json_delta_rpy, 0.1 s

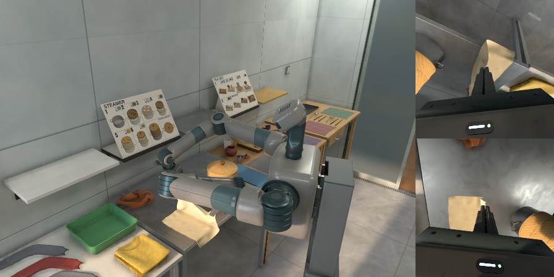R 660 -226 122, -9 -22 -97, -33 -91 24, 2. L 419 -137 118, 51 -19 -84, -13 95 -29, 2. Base. Camera -7 1148 1126, 31 -86 -40, -94 -34 1

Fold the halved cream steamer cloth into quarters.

{"right": {"position": {"x": 2.1, "y": 6.4, "z": -3.8}, "rotation": {"roll": -1.1, "pitch": 0.5, "yaw": -0.1}, "grip": 0.00}, "left": {"position": {"x": 1.5, "y": 5.6, "z": -3.1}, "rotation": {"roll": -1.8, "pitch": 0.4, "yaw": 2.8}, "grip": 0.00}}
